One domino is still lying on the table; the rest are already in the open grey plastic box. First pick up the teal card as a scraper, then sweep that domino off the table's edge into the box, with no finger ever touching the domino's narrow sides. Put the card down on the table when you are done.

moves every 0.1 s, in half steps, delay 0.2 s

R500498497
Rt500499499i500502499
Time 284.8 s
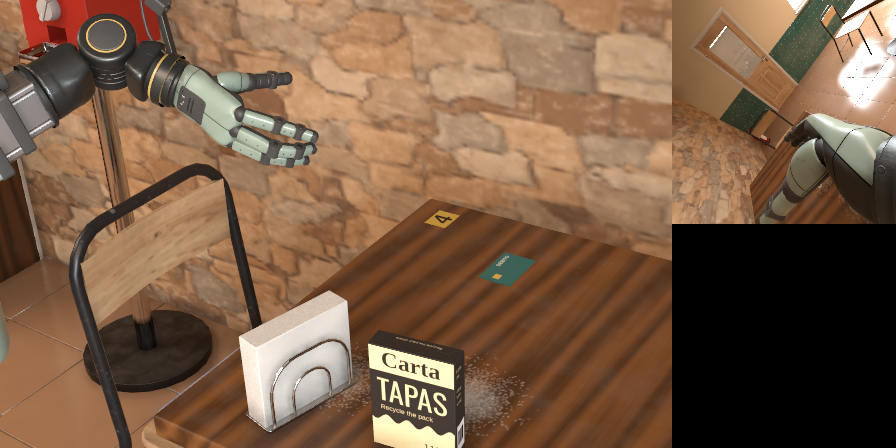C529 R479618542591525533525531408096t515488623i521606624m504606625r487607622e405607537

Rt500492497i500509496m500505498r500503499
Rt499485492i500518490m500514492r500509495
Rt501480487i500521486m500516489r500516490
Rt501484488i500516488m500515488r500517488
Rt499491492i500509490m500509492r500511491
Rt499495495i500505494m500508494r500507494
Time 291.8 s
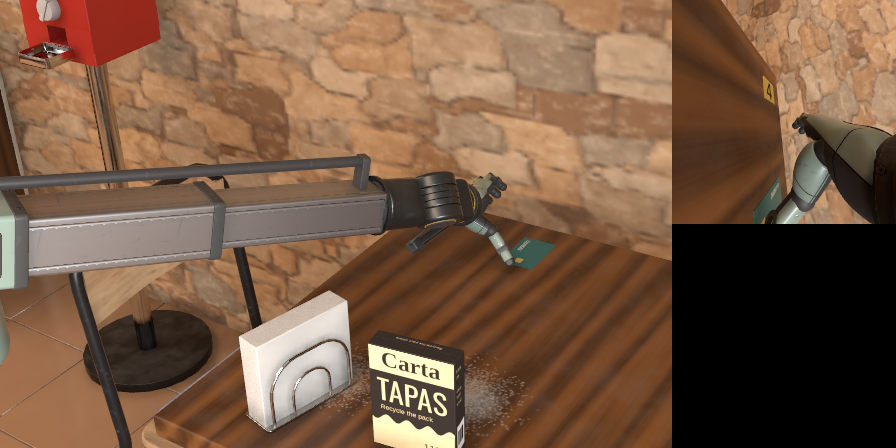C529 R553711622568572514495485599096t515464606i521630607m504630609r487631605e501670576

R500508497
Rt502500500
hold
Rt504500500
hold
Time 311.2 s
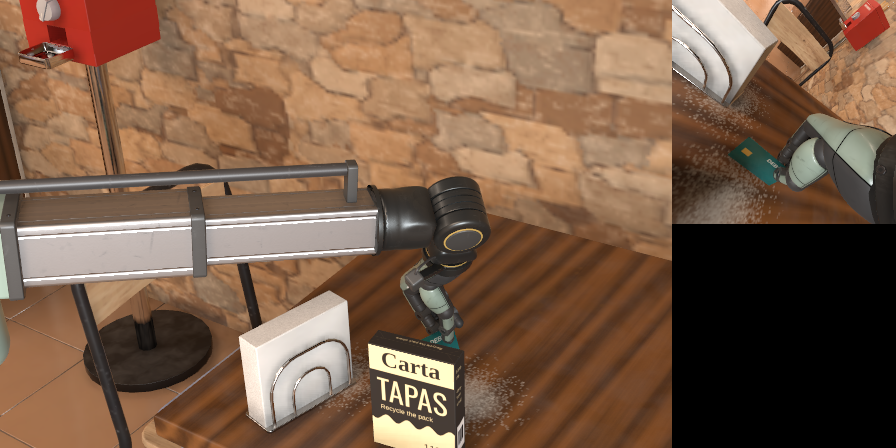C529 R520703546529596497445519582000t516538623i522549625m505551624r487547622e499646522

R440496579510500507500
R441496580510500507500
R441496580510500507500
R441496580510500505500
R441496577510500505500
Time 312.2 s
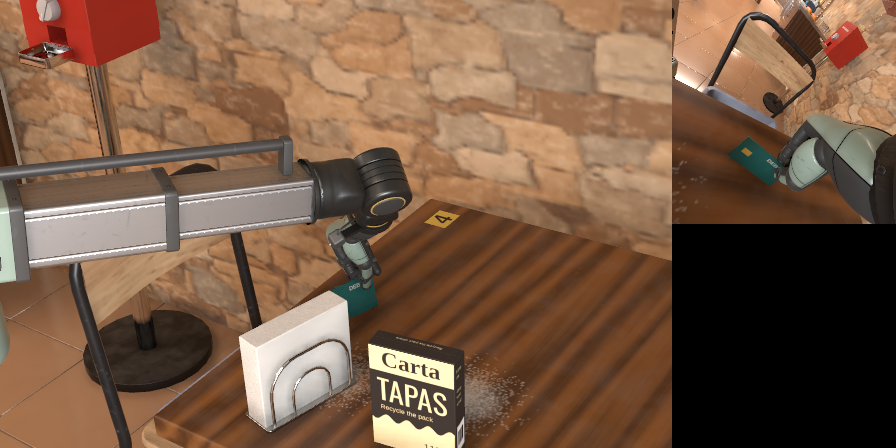C529 R494702582520598509445504583000t516538623i522549625m505551624r487547622e479648547

R457498557
R460498551
R465498547
R471498539
R479498528
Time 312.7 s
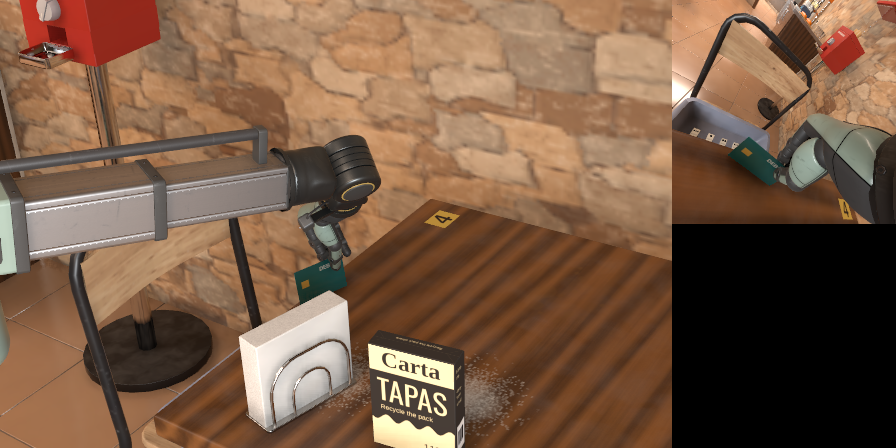C529 R483702596518598511445501583000t516538623i522549625m505551624r487547622e470649558

R488498514503498500500
Rm500496497
hold
hold
hold
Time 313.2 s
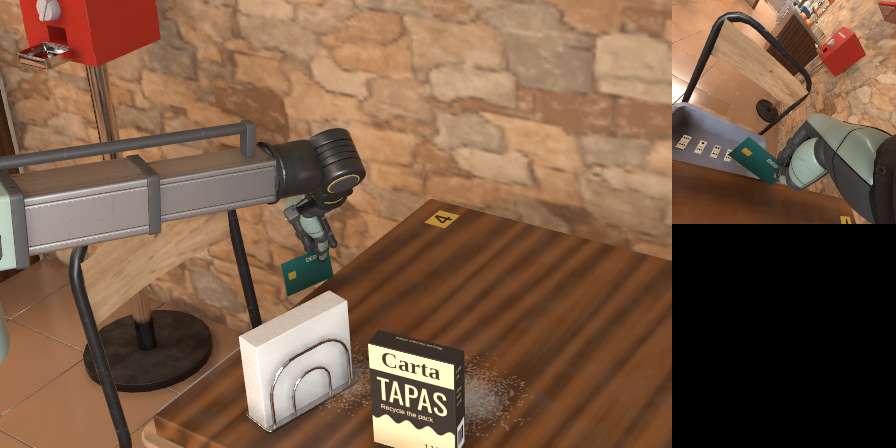C529 R479702602518598512444500583000t516538624i522549625m505551624r487547622e467649563

hold
hold
R501496499
R504492496496500498500
R509488495490500495500
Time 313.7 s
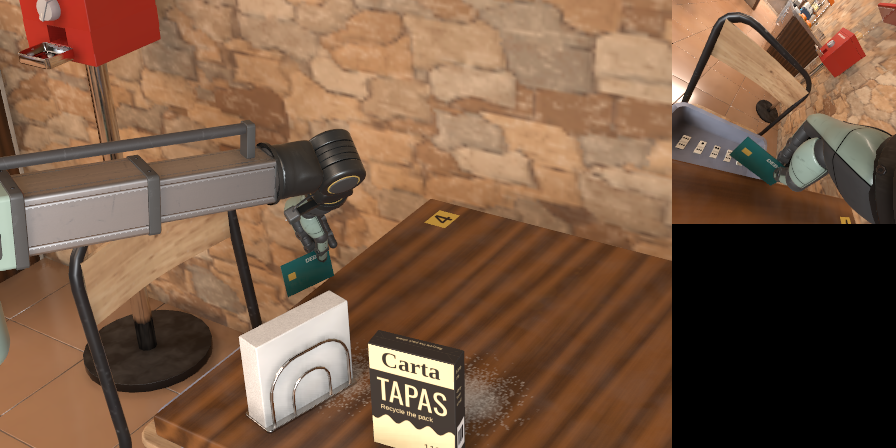C529 R479702602518598512444500583000t516538624i522549625m504550623r487547622e467649563

R516484491483500491500
R523484487476500487500
R530488483469500482500
R533496480467498479500
R536502480464498479500
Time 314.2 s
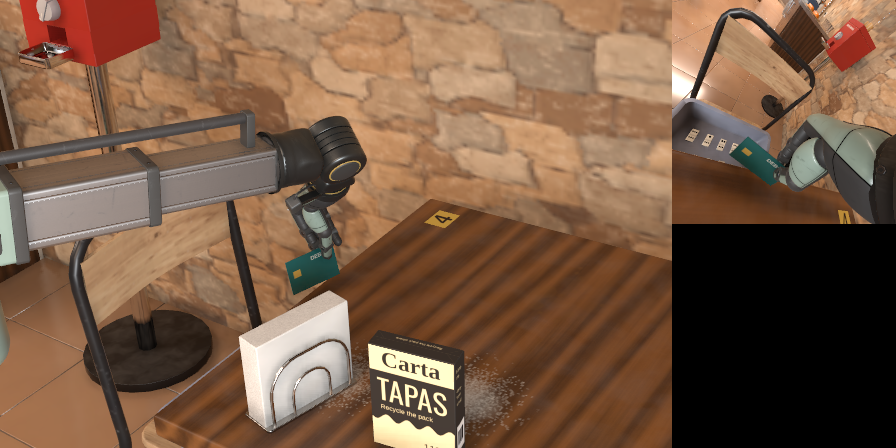C529 R482700601522597504444509582000t516538623i522549625m504550623r487547622e467645565

R537506479464498479500
R537508479464500479500
R536510477465498478500
R535514478467498479500
R532518478468498481500
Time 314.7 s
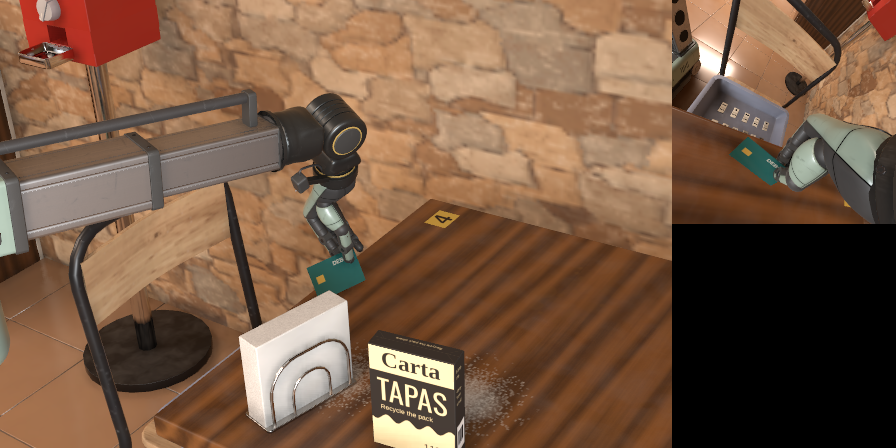C529 R490701596537591479447539575000t516538623i522549625m504550623r487547622e468642574

R527522482472500485500
R525522485476500487500
R519518488482500490500
R513514491487498493500t501509497i499494497m500498499
R506506492t500503499i499498499m500499500
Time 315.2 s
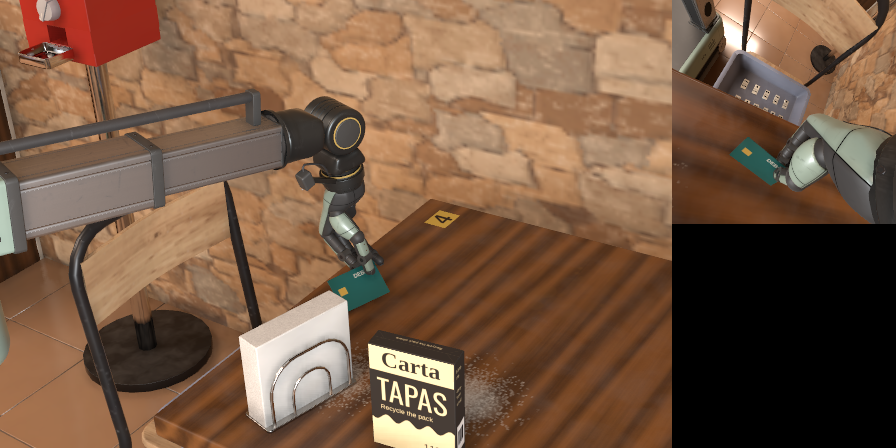C529 R497705591549578461453561564000t516538623i522549625m504550623r487547622e468645581

R503500494499500499500t500499500i500501500m500501500
R502494496r500501500
R502492496t500499500i500501500m500501500r500502500
R500492497i500501500m500501500
R497490500t500497500i500503500m500503500r500504500
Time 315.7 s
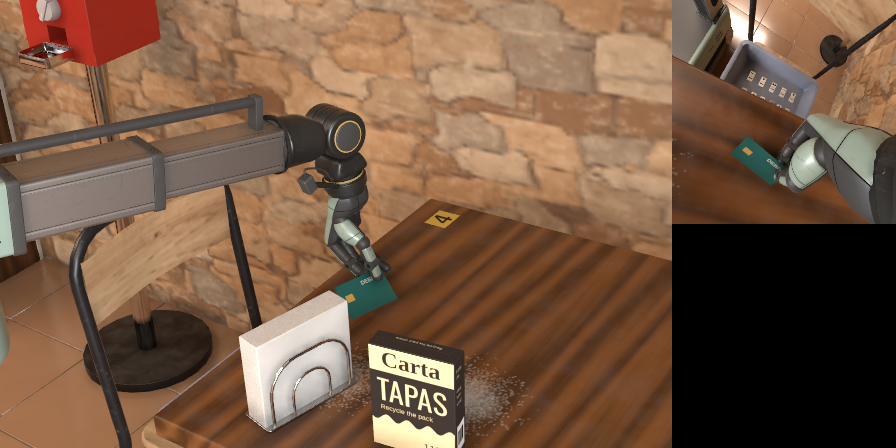C529 R499707590551574457455566560000t516537624i522551625m504552624r487547622e468647583

R493486507t500493500i500509500m500508500r500507500
R490480512t500490500i500512500m500512501r500512500
R488472517t500491500i500513500m500511501r500514500
R487464518t499499500i500503500m500503501r500508500
R485448517503500500500t499499501i499503500m500502501r500507500
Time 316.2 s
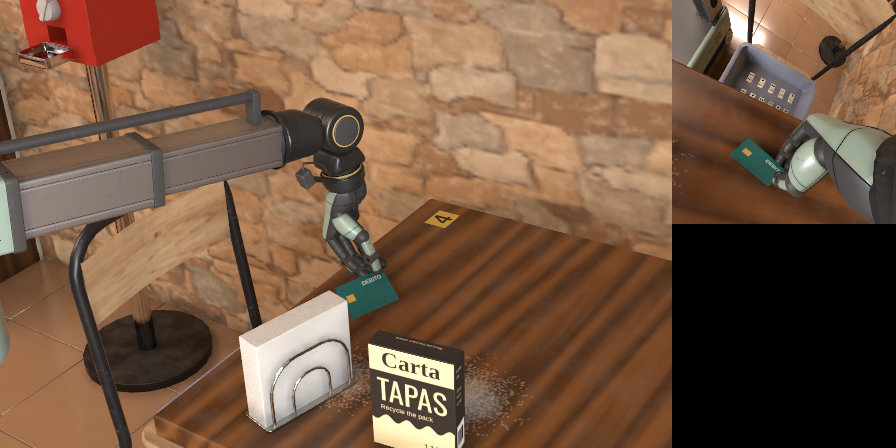C529 R498704591551574457455566560014t516530624i522559625m504559624r487555622e467645583

R486434511506502500500t500496500i499505500m500505500r500507500
R486424502513506505500t500492500i500509500m500509500r500510500
R483422494521508508500t500489500i500510500m500511500r500510500
R483426485529512511500t500489500i500511500m500511500r500511500
R482430478535512511500t500488500i500511500m500511500r500511500
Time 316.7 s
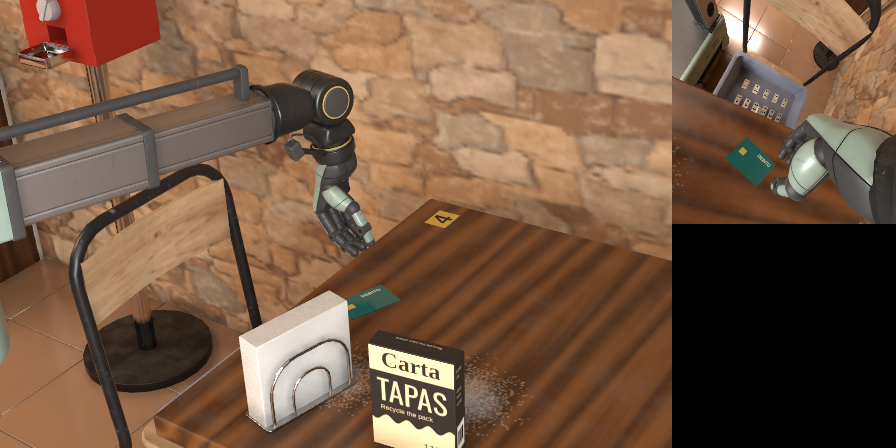C529 R495693594550576459455564563031t515523624i521569625m504569625r487570622e465636585

R482434475536514512500t500489500i500511500m500511500r500511500
R484436474536514512500t500488500i500511500m500511500r500511500
R484440474536514512500t500489500i500511500m500511500r500511500
R485446475534512512500t500489500i500511500m500511500r500511500
R488458481525510509500t500489500i500510500m500511500r500511500
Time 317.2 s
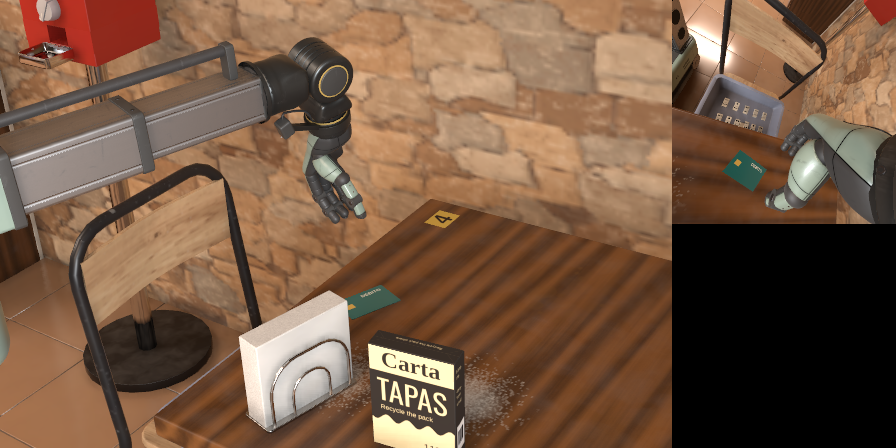C529 R491679591540588474457543580066t515506624i521586625m504586625r487587622e464623570

R492470486517508506500t500489499i500510499m500511500r500509500
R496482493511504503500t500492498i500508499m500509500r500508499
Ri500505499m500506500r500506499
Rt500499500
hold
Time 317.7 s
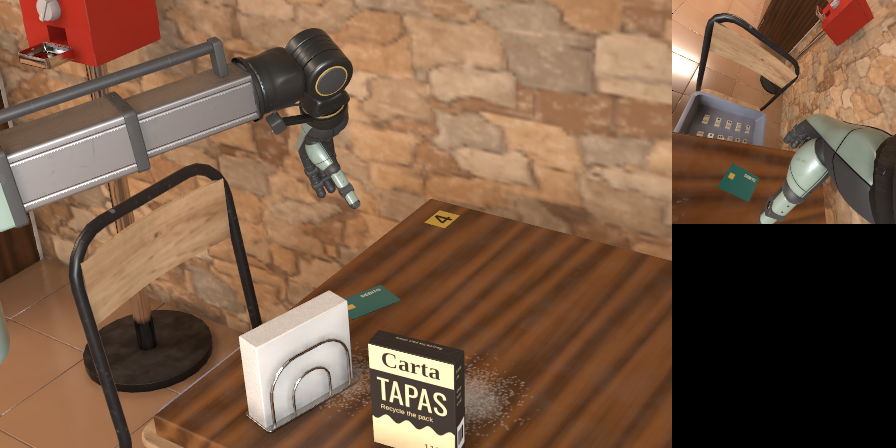C529 R488671588533594488461525589096t515489623i521604625m504604625r487603622e464618559

hold
hold
R500498497
hold
hold
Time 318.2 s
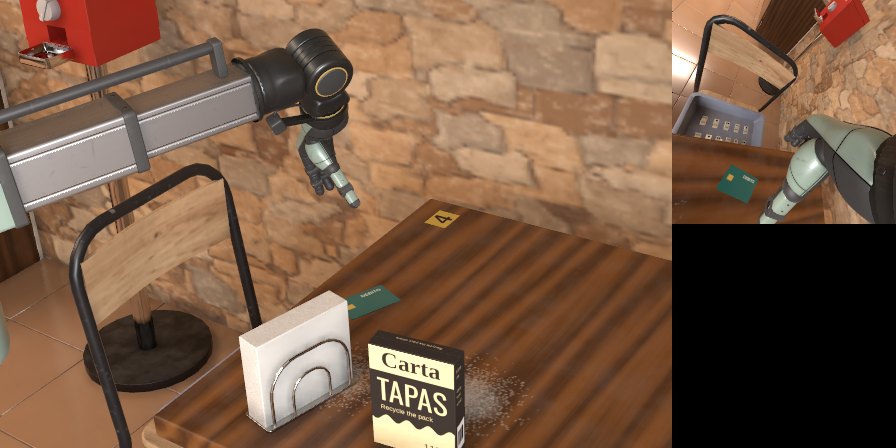C529 R488670588532594489461524589096t515488623i521606624m504606625r487607621e464618558

hold
hold
hold
hold
hold
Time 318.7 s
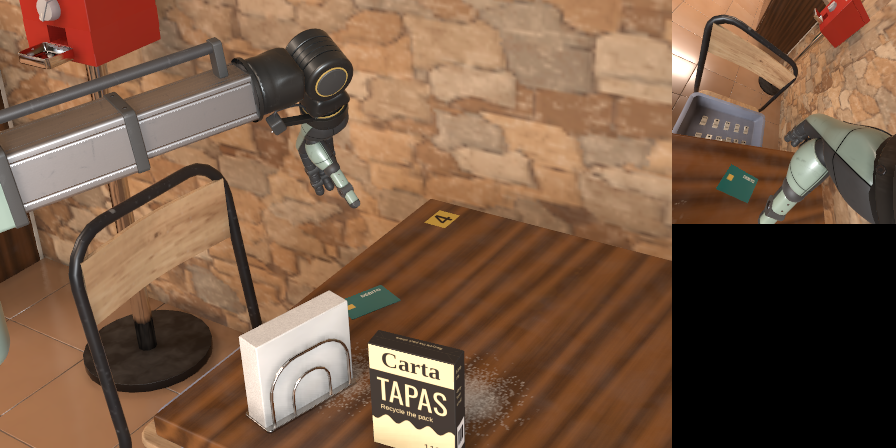C529 R488670588532594489461524589096t515488623i521606624m504606625r487607621e464617558

done
